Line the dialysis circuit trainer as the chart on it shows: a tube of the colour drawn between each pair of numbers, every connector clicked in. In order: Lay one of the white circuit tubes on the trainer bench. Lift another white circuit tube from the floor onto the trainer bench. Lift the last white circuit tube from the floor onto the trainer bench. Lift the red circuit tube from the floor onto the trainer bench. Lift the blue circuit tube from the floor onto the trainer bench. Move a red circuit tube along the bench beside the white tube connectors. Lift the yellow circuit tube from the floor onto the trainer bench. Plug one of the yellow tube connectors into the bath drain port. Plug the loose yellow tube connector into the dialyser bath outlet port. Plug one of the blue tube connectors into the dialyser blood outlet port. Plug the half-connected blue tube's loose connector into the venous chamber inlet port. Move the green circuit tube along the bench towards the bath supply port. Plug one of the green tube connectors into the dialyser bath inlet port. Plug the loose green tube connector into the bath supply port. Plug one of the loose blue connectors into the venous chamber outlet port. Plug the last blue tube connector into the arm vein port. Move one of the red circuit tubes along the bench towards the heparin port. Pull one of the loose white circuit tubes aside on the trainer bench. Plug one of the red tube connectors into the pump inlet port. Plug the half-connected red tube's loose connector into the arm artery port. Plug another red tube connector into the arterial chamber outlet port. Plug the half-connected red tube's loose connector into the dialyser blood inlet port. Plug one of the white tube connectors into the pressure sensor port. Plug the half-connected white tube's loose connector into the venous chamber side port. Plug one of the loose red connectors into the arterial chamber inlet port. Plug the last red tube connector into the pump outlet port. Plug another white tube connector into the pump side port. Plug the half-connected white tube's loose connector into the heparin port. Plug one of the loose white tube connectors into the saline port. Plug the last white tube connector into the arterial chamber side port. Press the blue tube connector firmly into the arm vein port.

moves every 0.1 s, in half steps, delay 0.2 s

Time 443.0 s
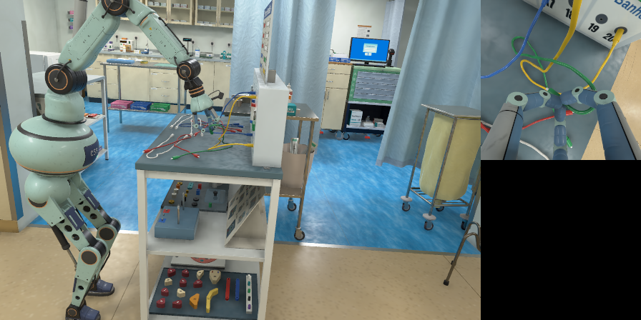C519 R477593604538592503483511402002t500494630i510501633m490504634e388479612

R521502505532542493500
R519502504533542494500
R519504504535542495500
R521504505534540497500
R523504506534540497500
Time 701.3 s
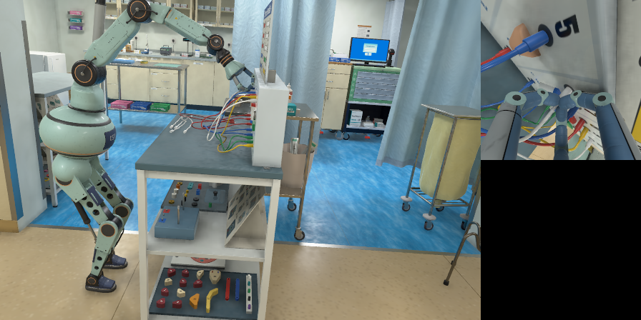C519 R514558653566572478533446423001t500490633i504502629m491506634e392482673

R508500499
R503500500
R500500500
R497500500
hold
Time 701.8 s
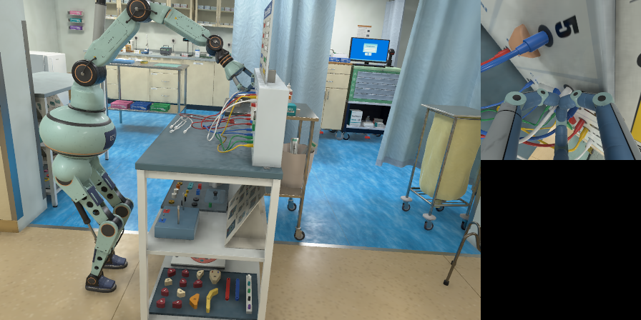C519 R514558653567571479533446423001t500490633i504502629m491506634e391481673

R498500499t500509494i496498497m511492491
hold
hold
Rt500507495i497498498m509493492
Rt500501497i503501500m503496495
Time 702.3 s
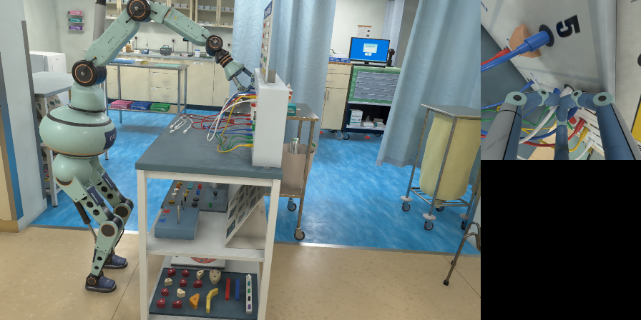C519 R514558653567571479533446423001t500490634i505503629m492507634e391481673

Rt500494499i509505502m495501497
Rt500491500i511506503m492502499
R494498501t500491501m491503500
R492498501t500495500m495502501
R489496502
R486494502t500501499
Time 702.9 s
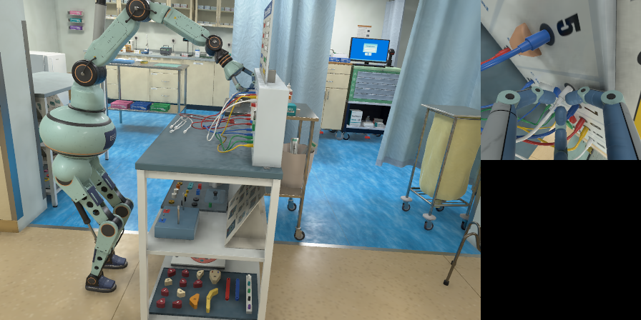C519 R513558653567571479533446423021t500481633i515509632m484509633e390481673

R480488503
R473482508
R461478517
R448482529502502501500
R438496559503504502500
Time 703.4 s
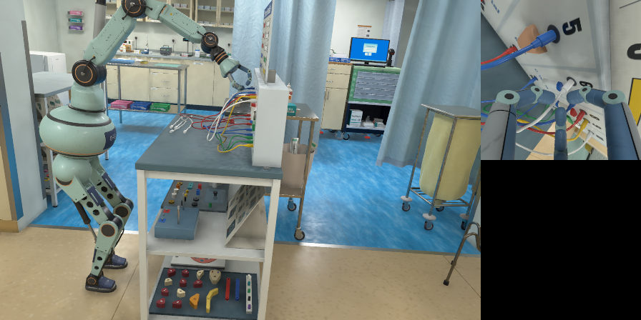C519 R506554655567571479533446423021t500482632i516509632m484509633e384476674

R436512590506506502500
R445530608508508503500
R458544610509510504500
R470554611512512504500
R477558609514514505500
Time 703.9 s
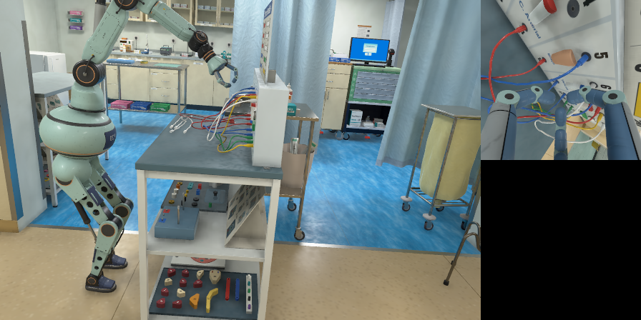C519 R491558678565573479529450418021t500482632i516509632m484509633e375470681

R481560609514514505500
R483564613514514505500
R487566608514514505500
R490568608511514505500
R492570605511512505500
